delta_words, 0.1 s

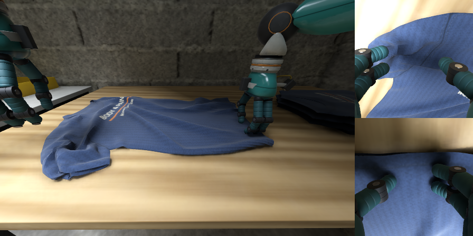R 207 181 304, -1 100 -1, 1 -1 -100, 42, tips 0 -30 145, 12 29 147, -12 29 146. L -273 92 210, 1 100 -1, -41 1 91, 60, tips 0 39 146, 12 -38 146, -12 -38 147. Base. Head 0 28. Camera 199, 0 47 88, 100 0 0

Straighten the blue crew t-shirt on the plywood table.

R down 2 open 1t500500500i500500501m500501500 L left 1 near 5 tipaway 0 close 1t500500500i500500500m500500500 B500500500
